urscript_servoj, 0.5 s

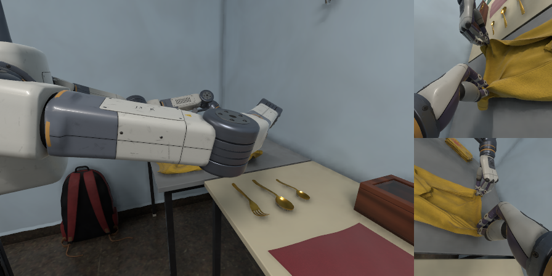R joints 77 20 -77 56 103 -46 -40, 721 -24 851, 13 18 -97, 45 87 22, 0, tips 14 39 125, 22 49 125, 4 49 126, -12 47 122, -28 49 109. L joints 67 15 -34 37 78 -71 -76, 757 151 835, 23 -10 -97, -24 96 -16, 0, tips 15 -39 126, 22 -54 127, 2 -49 126, -12 -47 122, -28 -48 109. Torso joints 597. Camera 186 -601 1142, 49 82 -31, 86 -51 0
servoj([1.3379, 0.3532, -1.3524, 0.9855, 1.7929, -0.8005, -0.6914]) # right
rq_move(255) # right
set_thumb([0.014, 0.039, 0.125]) # right
set_index([0.022, 0.049, 0.125]) # right
set_middle([0.004, 0.049, 0.126]) # right
set_ring([-0.012, 0.047, 0.122]) # right
set_little([-0.028, 0.049, 0.109]) # right
servoj([1.1748, 0.2607, -0.5990, 0.6458, 1.3548, -1.2456, -1.3263]) # left
rq_move(255) # left
set_thumb([0.015, -0.039, 0.126]) # left
set_index([0.022, -0.054, 0.127]) # left
set_middle([0.002, -0.049, 0.126]) # left
set_ring([-0.012, -0.047, 0.122]) # left
set_little([-0.028, -0.048, 0.109]) # left
set_torso([0.597])

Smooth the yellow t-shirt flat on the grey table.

servoj([1.2504, 0.4089, -1.2605, 1.0150, 1.8704, -0.7732, -0.8471]) # right
set_thumb([0.019, 0.072, 0.109]) # right
set_index([0.019, 0.031, 0.117]) # right
set_middle([0.005, 0.038, 0.120]) # right
set_little([-0.028, 0.050, 0.109]) # right
servoj([1.1754, 0.2164, -0.6361, 0.6088, 1.3129, -1.2263, -1.3351]) # left
set_thumb([0.019, -0.073, 0.109]) # left
set_index([0.020, -0.035, 0.118]) # left
set_middle([0.005, -0.039, 0.120]) # left
set_ring([-0.012, -0.048, 0.122]) # left
